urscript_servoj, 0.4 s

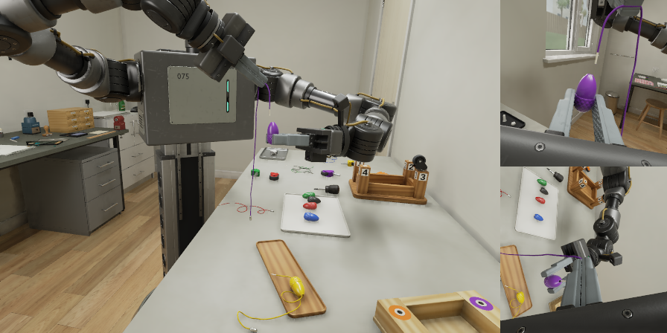R joints 107 33 -81 103 -44 32 11, 499 -3 406, -8 83 -56, 12 56 82, 0. L joints 74 38 -84 95 -5 41 -110, 538 18 292, -15 -99 6, -98 14 -11, 23. Torso joints 684. Base. Camera 1057 -294 406, -86 43 -28, 44 90 3
servoj([1.8673, 0.5687, -1.4087, 1.7912, -0.7762, 0.5537, 0.1990]) # right
rq_move(255) # right
servoj([1.2978, 0.6578, -1.4627, 1.6649, -0.0811, 0.7229, -1.9234]) # left
rq_move(201) # left
set_torso([0.684])
set_base([0.000, 0.000, 0.0000])

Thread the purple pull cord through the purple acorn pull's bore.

servoj([1.3030, 0.6647, -1.4503, 1.6865, -0.0934, 0.7056, -1.8801]) # left
rq_move(254) # left
set_base([0.000, 0.000, 0.0001])
